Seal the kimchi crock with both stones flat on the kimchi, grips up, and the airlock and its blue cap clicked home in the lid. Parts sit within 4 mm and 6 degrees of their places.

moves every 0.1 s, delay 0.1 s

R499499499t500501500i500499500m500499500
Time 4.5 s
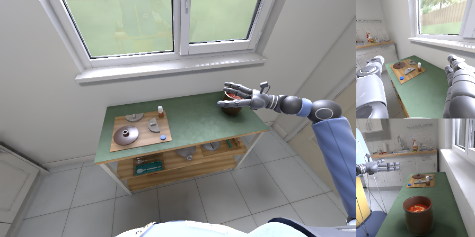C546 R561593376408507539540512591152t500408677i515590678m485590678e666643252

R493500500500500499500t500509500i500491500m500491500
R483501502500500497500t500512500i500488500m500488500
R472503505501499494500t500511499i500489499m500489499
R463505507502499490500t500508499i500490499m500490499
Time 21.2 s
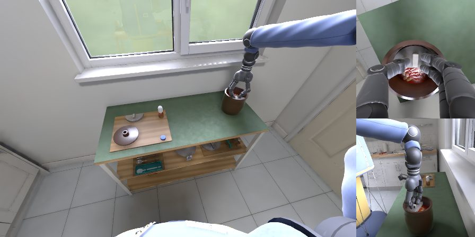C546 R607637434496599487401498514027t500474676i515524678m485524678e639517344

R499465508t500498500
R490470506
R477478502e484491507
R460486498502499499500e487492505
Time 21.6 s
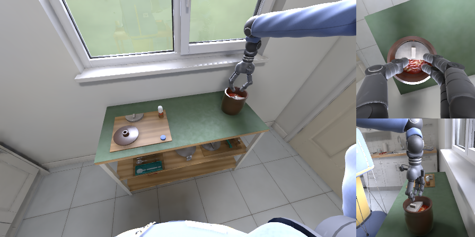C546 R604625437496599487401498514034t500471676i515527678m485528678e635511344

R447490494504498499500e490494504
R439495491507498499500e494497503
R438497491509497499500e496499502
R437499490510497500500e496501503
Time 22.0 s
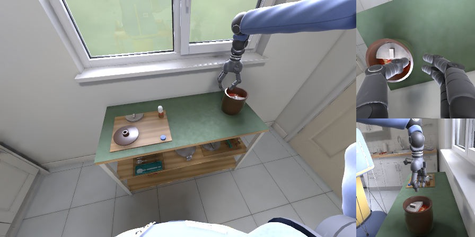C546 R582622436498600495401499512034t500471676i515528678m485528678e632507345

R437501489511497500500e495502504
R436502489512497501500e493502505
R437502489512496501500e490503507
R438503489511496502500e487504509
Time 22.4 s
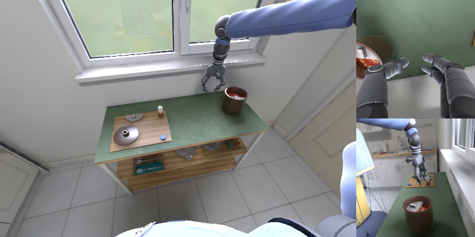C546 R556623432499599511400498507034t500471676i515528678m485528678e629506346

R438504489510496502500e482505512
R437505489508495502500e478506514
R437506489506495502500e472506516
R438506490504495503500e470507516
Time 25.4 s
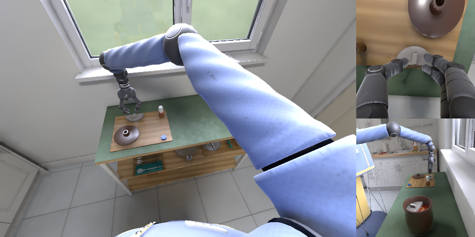C546 R425654413503599488402500478034t500471676i515528678m485528678e508534360

hold
hold
R500499499
Rt500501500i500498500m500499500
R501504499t500502500
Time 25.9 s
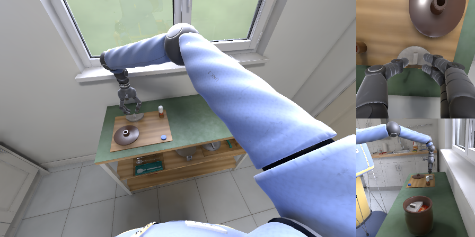C546 R426654413503599488402500478034t500471676i515528678m485528678e509534360

R502511500t500500501i500499500m500500501
R502517500t500503499i500497499m500498499
R501520500t500501500i500499500m500499500
R501517500t500505499i500497499m500497499
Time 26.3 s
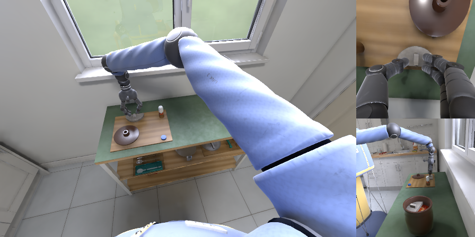C546 R426659414503599488402500478032t500473677i515526678m485527678e508537361

R500512499t500510497i500493498m500493498
R500506499t500499500i500501500m500499500
Rt500496501m500501501
Rm500503502
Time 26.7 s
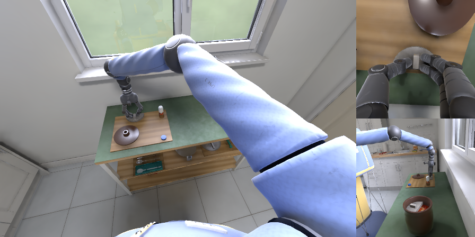C546 R426665414503599488402500478020t500479675i515521677m485522676e508541361

Ri500501501m500503502
hold
Rm500504502
Rt500501500i500498500m500503502
Rt500504501i500495500m500498502
Ri500495500m500497501
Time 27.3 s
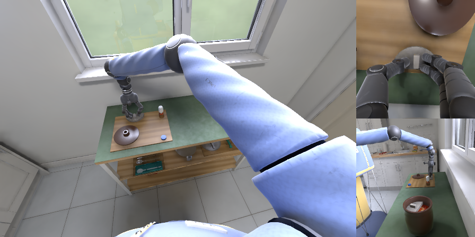C546 R426665414502599489402500478027t500474676i515524678m485523677e508541361

Rt500505500i500495500m500497501
Rt500506500i500495500m500496501
Rt500506500i500495500
Rt500505500i500495500m500495500
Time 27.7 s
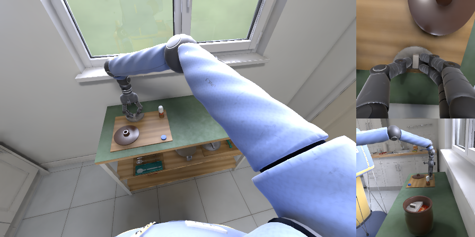C546 R426664414502599489402499478017t500480677i515518678m485521678e508541361

Rt500500499i500499500m500494500
R502502499499500499500i500500499
Rm500494500
Rm500494500
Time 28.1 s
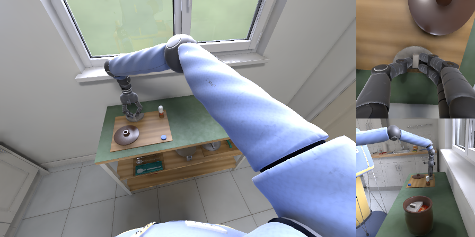C546 R426664414502599488403499478015t500481677i515518679m485518678e508541361

hold
Rm500493499
hold
Rt500504498i500497499m500495498
Rt500511496i500492497m500490496
Rt500517493i500488495m500486494
R503495499i500488495m500485494
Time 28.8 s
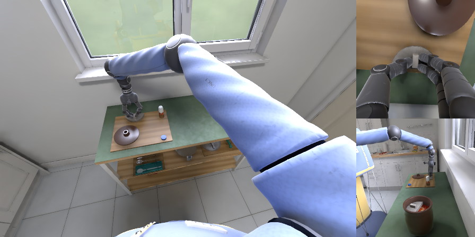C546 R426664414502599488403499477012t500482676i515516678m485516678e508541361

R503485499500499499500
R506469500501496500500m500486495
R512455500502493501500
R525450502503489502500e533458506
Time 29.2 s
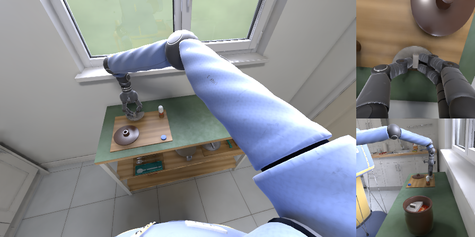C546 R427659414502599489403500475011t500483676i515516677m485515678e510537361

R536452504505485503500e549455508
R546457506506482504500e560457508
R550463507507481504500e565461505
R554468508509479504500e567463501
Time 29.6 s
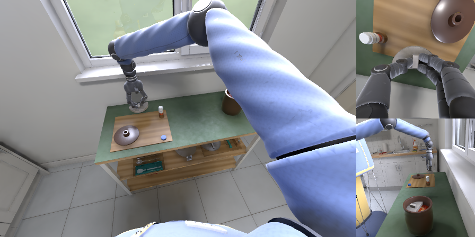C546 R441640416500600497410498456011t500483676i515516677m485515678e531518364

R555473507510477503500e566466497
R556476507511476501500e563468493
R556479508511475500500e559471490
R557481508511474498500e555474488
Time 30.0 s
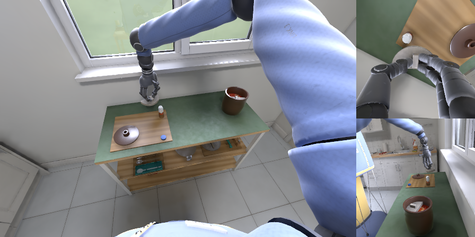C546 R463629420494599511430504429011t500483676i515516677m485515678e559501363

R557483508510473496500e551476486
R557484509509472494500e546477484
R556487508508472493500e541479483
R556488508507472492500e546493487
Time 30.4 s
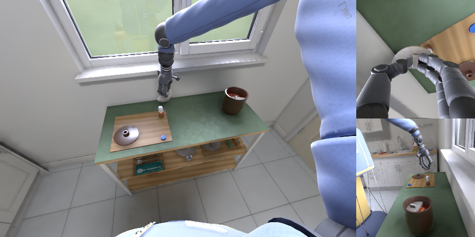C546 R488622425491597523463518409011t500483676i515516677m485515678e581490357

R557488509506472490500e549504490
R557491510504473489500e547511492
R556491510502473489500e545514492
R555491509500473489500e539510491
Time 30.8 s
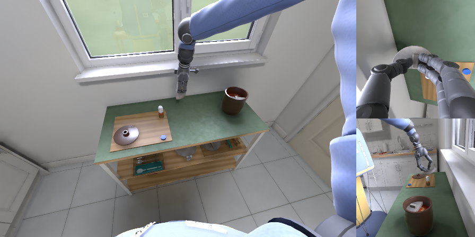C546 R512618429493596528506529404011t500483676i515516677m485515678e601488351

R556492510499472488500e535511491
R556493510498472488500e531510491
R558495510497472489500e530513492
R558494511496473490500e530518494
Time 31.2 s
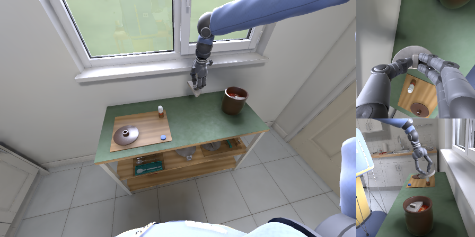C546 R537616434497597525548523415011t500483676i515516677m485515678e617492347

R558496510495474491500e528520495
R559497510495475492500
R558497510495476493500e520512493
R557497511496478494500e520515494
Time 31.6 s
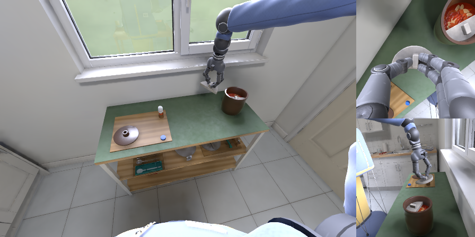C546 R562616438501598518579510439011t500483676i515516677m485515678e629498343

R560501510496479495500e517511494
R559502511497481496500e513505493
R556502510498483497500e515513495
R551504508498486498500e516519496
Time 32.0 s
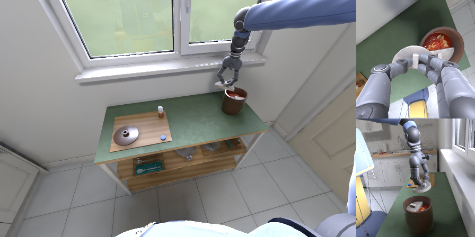C546 R588617443502599512594502466011t500483676i515516677m485515678e637501339

R544507507499489498500
R532507505500493498500
R520505503501496499500
R509502501501498499500
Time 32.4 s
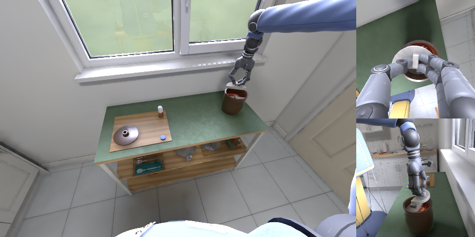C546 R606620447502599510598500482011t500483676i515516677m485515678e642506337

R503499499
R499497499
hold
hold
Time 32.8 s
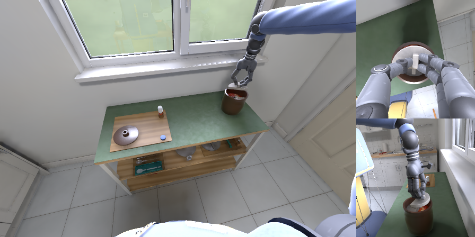C546 R609621447502599511599499484011t500483676i515516677m485515678e643507337

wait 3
R497496498
hold
R497497499
hold
